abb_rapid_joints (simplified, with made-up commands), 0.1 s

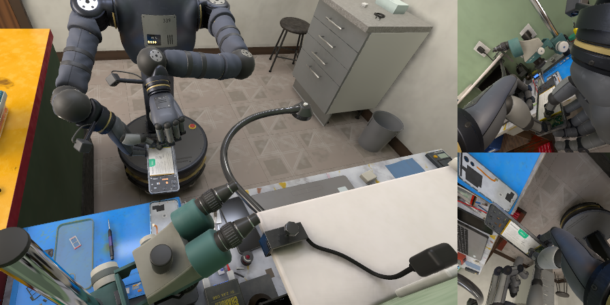R joints 55 19 -20 79 77 -102 132, 614 -80 892, 7 99 -14, -4 -14 -99, 0, tips 22 56 118, 22 71 129, 4 71 126, -9 71 116, -30 64 111. L joints 84 2 -75 82 27 -92 71, 644 -69 907, 31 7 -95, -95 -4 -32, 27, tips 23 4 123, 19 -31 83, 6 -44 74, -10 -40 66, -21 -39 60. Torso joints 516. Camera 1109 -124 1427, -59 31 -74, 31 94 14
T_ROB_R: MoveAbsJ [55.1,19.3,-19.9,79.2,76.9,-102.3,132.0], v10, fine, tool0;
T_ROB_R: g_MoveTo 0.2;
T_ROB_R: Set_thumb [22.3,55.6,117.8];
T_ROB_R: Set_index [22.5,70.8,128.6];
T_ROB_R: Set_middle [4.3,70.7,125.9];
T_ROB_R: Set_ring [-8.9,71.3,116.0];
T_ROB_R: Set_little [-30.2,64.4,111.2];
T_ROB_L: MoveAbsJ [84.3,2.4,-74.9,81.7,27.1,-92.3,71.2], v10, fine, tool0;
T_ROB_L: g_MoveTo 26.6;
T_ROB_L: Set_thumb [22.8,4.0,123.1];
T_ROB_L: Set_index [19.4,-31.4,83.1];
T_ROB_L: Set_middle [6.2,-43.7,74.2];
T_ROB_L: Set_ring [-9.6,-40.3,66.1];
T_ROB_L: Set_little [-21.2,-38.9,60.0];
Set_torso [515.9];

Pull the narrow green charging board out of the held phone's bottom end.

T_ROB_R: MoveAbsJ [55.0,19.3,-19.9,79.9,77.3,-102.9,132.6], v30, fine, tool0;
T_ROB_R: g_MoveTo 0.0;
T_ROB_R: Set_thumb [18.3,72.6,106.8];
T_ROB_R: Set_index [20.5,47.8,123.6];
T_ROB_R: Set_middle [3.4,64.4,125.5];
T_ROB_R: Set_ring [-8.9,66.3,115.0];
T_ROB_R: Set_little [-30.1,64.4,111.2];
T_ROB_L: MoveAbsJ [84.1,2.5,-75.5,81.8,25.7,-92.1,72.1], v40, fine, tool0;
T_ROB_L: g_MoveTo 11.4;
T_ROB_L: Set_thumb [25.5,-20.6,124.2];
T_ROB_L: Set_index [19.4,-31.4,83.8];
T_ROB_L: Set_middle [6.2,-43.3,74.2];
T_ROB_L: Set_ring [-10.1,-40.3,66.2];
T_ROB_L: Set_little [-20.6,-38.9,60.0];
